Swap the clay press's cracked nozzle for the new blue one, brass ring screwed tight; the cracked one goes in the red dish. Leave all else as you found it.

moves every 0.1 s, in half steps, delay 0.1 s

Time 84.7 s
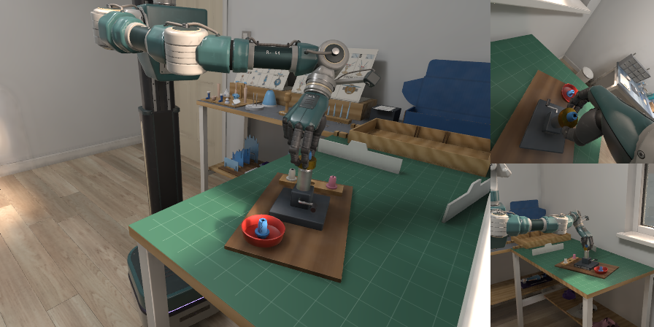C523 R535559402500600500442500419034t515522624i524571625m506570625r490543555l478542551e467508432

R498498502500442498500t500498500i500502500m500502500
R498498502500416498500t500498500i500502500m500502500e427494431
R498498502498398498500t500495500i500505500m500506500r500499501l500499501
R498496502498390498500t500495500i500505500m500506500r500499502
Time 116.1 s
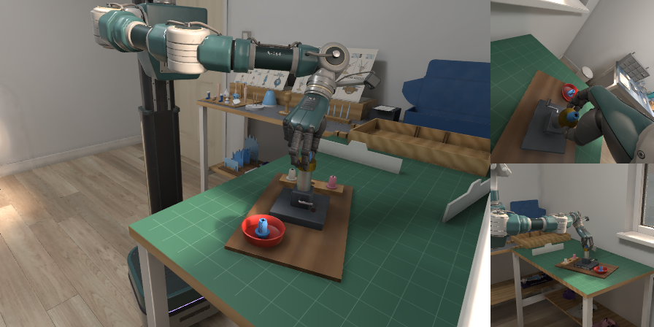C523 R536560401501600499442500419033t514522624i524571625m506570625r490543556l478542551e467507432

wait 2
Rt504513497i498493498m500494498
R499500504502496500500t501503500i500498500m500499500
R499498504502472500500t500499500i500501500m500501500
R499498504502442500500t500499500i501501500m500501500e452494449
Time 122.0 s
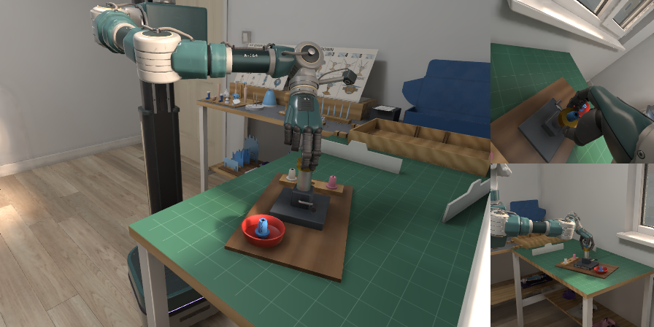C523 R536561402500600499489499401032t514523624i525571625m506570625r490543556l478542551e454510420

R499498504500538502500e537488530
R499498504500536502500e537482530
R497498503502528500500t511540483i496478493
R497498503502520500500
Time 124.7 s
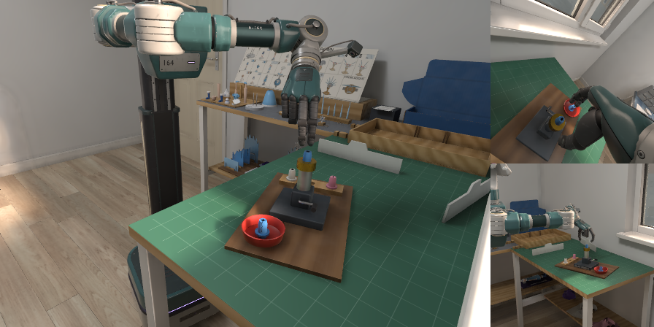C523 R534545403506599492481493402070t515504624i524589625m506589625r490540565l478539559e455498419

R452450533482444488500
R447466538482444490500
R447474540482446490500
R451482537484454490500
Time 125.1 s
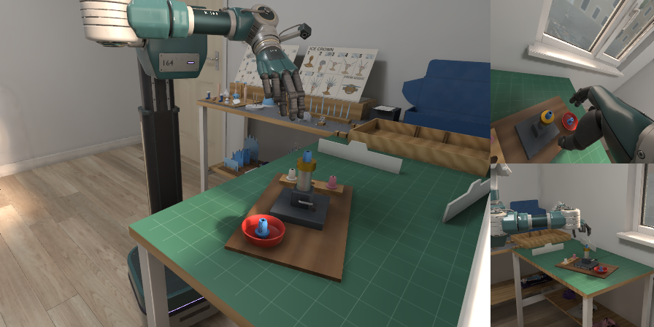C523 R523535409520597484521479404070t515504624i524589625m506589625r490540566l478539559e434493408

R463490529489466494500
R479496520495478497500
R494498511
R499500506500498500500
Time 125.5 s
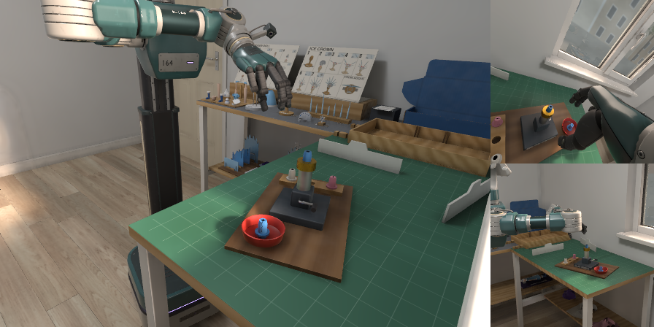C523 R516534414528594482541471413070t515504624i524589625m506589625r490540566l478539559e420493403

hold
hold
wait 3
R504500501
hold
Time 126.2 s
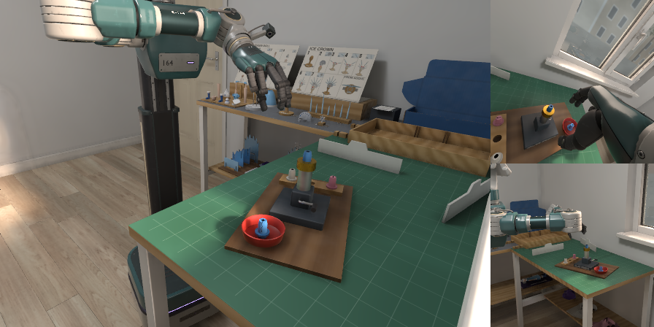C523 R516534414528594482541472413070t515504624i524589625m506589625r490541566l478539559e419493403

hold
hold
hold
hold
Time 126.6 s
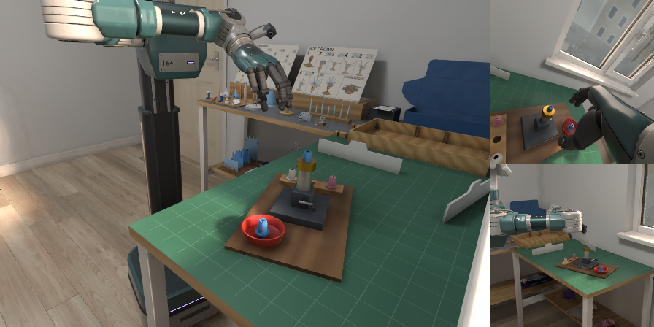C523 R517534414528594482541472413070t515504624i524589625m506589625r490540566l478539559e420493403

hold
hold
hold
hold
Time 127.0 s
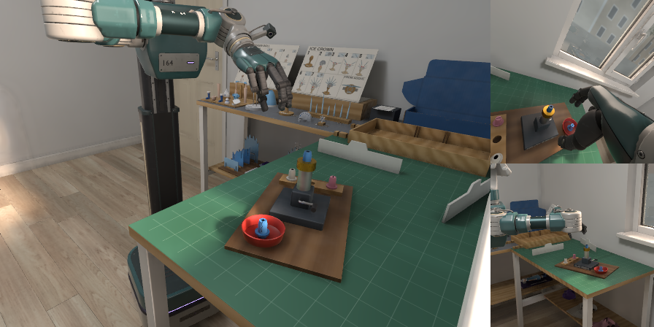C523 R517534414528594482541472413070t515504624i524589625m506589625r490540566l478539559e420493403

hold
hold
hold
hold
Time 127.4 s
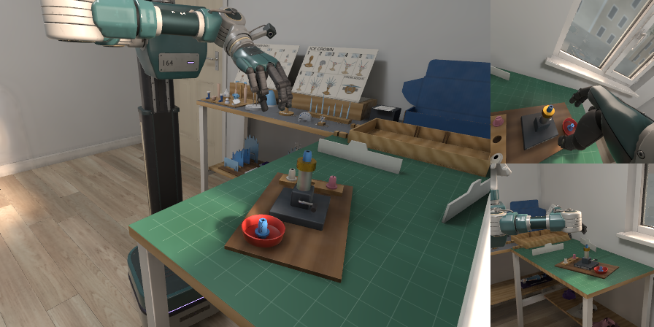C523 R517534414528594482541472413070t515504624i524589625m506589625r490540566l478539559e420493403

done
